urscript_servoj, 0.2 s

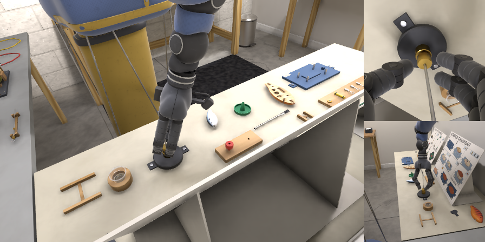R joints 101 17 -128 120 -71 0 -131, 541 -138 64, -10 -30 -95, 76 -63 12, 30, tips 0 -27 177, 15 26 178, -15 26 178. Torso joints 826. Base. Camera 913 -293 484, -65 37 -66, 57 82 -10
servoj([1.7542, 0.2946, -2.2413, 2.0972, -1.2401, 0.0075, -2.2822])
rq_move(205)
set_thumb([0.000, -0.027, 0.177])
set_index([0.015, 0.026, 0.178])
set_middle([-0.015, 0.026, 0.178])
set_torso([0.826])
set_base([0.000, 0.000, 0.0000])

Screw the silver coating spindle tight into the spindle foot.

servoj([1.7650, 0.2442, -2.2846, 2.1624, -1.2333, -0.1428, -2.5563])
set_torso([0.827])
set_base([0.000, 0.000, 0.0001])
